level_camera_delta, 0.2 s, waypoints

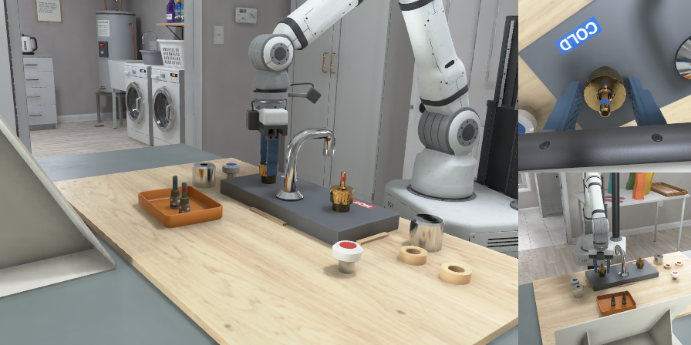R 26 242 967, 1 100 0, 19 0 -98, 49. Camera 1117, 1 26 97, 100 -3 0

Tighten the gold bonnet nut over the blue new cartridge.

R500500500500498501500
